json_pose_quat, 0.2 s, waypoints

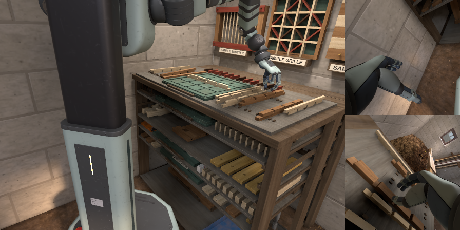R 330 -577 897, 0 0 -100, -67 -75 0, 22, tips 13 22 105, 20 56 105, 5 57 105, -8 34 55. L 156 257 491, 7 3 -100, -90 -42 -8, 81, tips 13 10 103, 18 -89 104, 3 -89 105, -11 -90 102. Base. Camera -657 -379 1150, 89 21 -40, 24 -97 3
{"right": {"position": [0.330, -0.577, 0.897], "rotation": [0.000, 0.934, -0.357, 0.001], "gripper": 0.022, "thumb": [0.013, 0.022, 0.105], "index": [0.020, 0.056, 0.105], "middle": [0.005, 0.057, 0.105], "ring": [-0.008, 0.034, 0.055]}, "left": {"position": [0.156, 0.257, 0.491], "rotation": [0.032, -0.842, 0.538, -0.019], "gripper": 0.081, "thumb": [0.013, 0.010, 0.103], "index": [0.018, -0.089, 0.104], "middle": [0.003, -0.089, 0.105], "ring": [-0.011, -0.090, 0.102]}, "base": [0.000, 0.000, 0.000]}

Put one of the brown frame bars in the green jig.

{"right": {"position": [0.331, -0.577, 0.896], "rotation": [0.002, 0.934, -0.356, 0.000], "gripper": 0.023, "ring": [-0.008, 0.033, 0.054]}}
